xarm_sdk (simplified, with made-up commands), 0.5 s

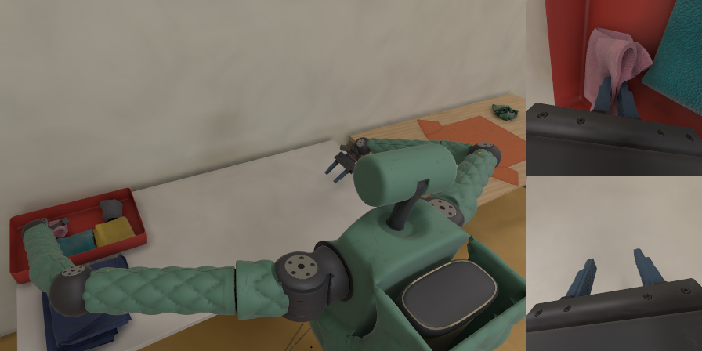R 676 -398 917, 0 74 -67, 100 0 0, 60. L 909 842 835, 65 1 -76, -76 -1 -65, 11. Base. Camera -257 600 1990, 64 -41 -65, -48 -88 9
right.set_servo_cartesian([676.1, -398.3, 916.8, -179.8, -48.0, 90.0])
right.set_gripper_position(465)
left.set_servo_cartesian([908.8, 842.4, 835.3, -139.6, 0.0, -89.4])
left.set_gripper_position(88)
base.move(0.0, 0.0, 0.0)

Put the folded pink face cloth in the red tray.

right.set_servo_cartesian([676.0, -397.8, 917.2, -179.7, -48.0, 90.0])
left.set_servo_cartesian([895.8, 842.1, 835.0, -139.0, 0.1, -89.5])
left.set_gripper_position(48)
